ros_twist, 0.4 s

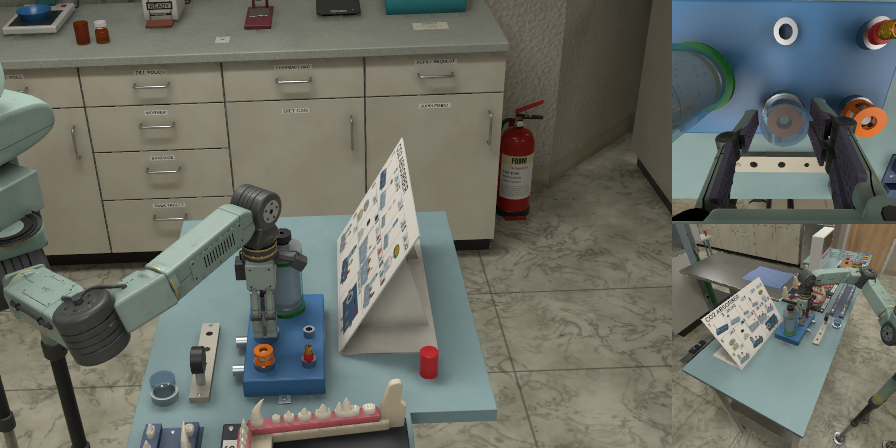R 631 214 83, 0 0 -100, 51 -86 0, 55. Base. Camera 1444 -910 1090, -43 75 -50, 87 49 -3

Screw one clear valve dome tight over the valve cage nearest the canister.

twist: {linear: {x: 0.000, y: 0.000, z: 0.000}, angular: {x: 0.00, y: 0.00, z: 0.87}}
gripper: {position: 0.055}
cmd_vel: {linear: {x: 0.000, y: 0.000}, angular: {z: 0.000}}
